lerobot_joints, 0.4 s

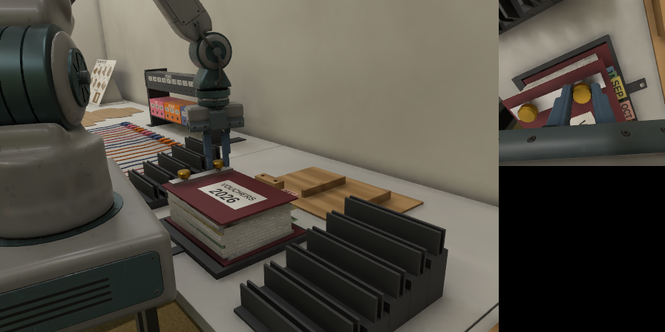R joints -70 35 -40 128 44 32 97, 376 227 118, 0 0 -100, 98 -20 0, 24. Torso joints 559. Base. Camera 73 -509 364, 43 85 -31, 88 -47 -5
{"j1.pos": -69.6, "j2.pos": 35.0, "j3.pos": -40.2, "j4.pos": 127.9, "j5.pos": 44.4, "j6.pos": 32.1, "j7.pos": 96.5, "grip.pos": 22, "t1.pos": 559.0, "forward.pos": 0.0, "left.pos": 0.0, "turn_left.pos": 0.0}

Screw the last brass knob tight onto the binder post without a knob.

{"j1.pos": -78.7, "j2.pos": 41.1, "j3.pos": -52.1, "j4.pos": 128.0, "j5.pos": 56.3, "j6.pos": 38.6, "j7.pos": 137.6, "grip.pos": 0, "t1.pos": 559.1, "forward.pos": 0.0, "left.pos": 0.0, "turn_left.pos": 0.0}
